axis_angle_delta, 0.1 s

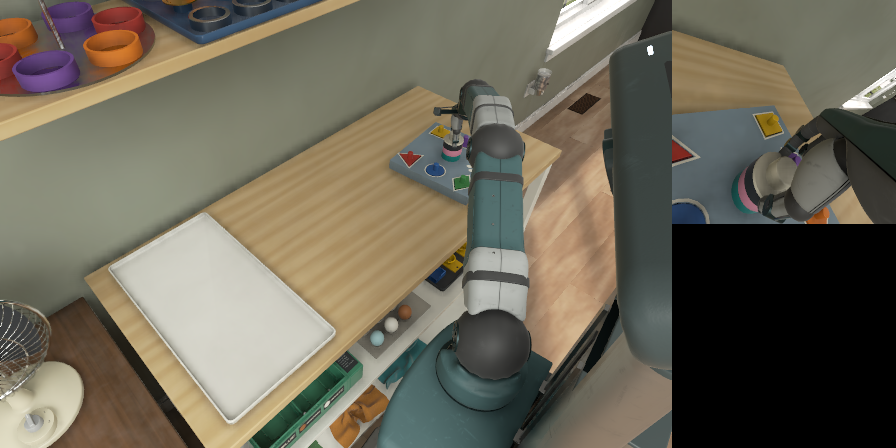R 459 -663 106, 2 1 -100, 48 -88 0, 32, tips 12 13 124, 17 76 125, 6 44 64. Base. Camera 16 422 898, 45 -53 -72, -78 -63 -2

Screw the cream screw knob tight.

position: -0.3 -0.1 -0.1; rotation: 0.56 -0.13 -0.82 0.4; gripper: 1.7; thumb: 0.8 1.7 -0.2; index: 0.1 -1.7 -0.3; middle: 0.0 0.1 -0.2
base: 0.0 0.0 0.0
